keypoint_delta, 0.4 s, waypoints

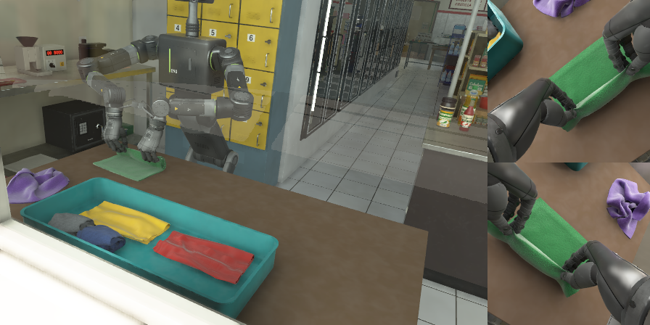R -448 608 1531, 28 89 36, -29 44 -85, 1, tips 17 36 125, 22 52 126, 5 52 126, -12 47 122, -28 49 109. L -317 607 1459, 14 89 44, 54 -44 72, 0, tips 15 -35 125, 22 -50 126, 8 -50 125, -12 -47 122, -28 -49 109. Base. Camera 1463, 3 38 92, 100 -9 0

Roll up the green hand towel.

R479522460518472531523473541t503538480i497478489m499488494r500500499l500501500 L478522460519470534521477538t505462480i496521489m497510495r500500500l500499500
